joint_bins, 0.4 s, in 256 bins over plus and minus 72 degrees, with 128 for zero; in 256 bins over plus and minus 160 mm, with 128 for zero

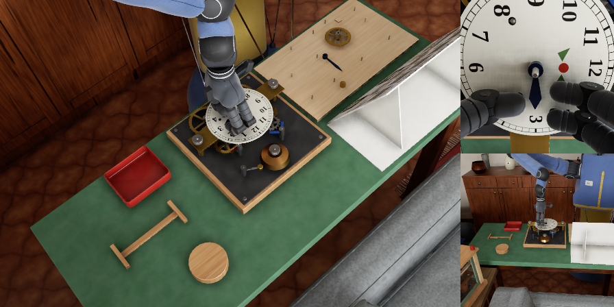R joints 126 46 -124 117 -73 18 143, 680 -291 921, 0 0 -100, 97 23 0, 22, tips 0 -23 158, 15 21 160, -15 21 159. Torso joints 551. Camera 1396 -489 1929, -52 13 -84, 39 91 -10

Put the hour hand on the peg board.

127 128 128 128 128 128 128 36 128 128 128 128 128 128 128 128 128 128
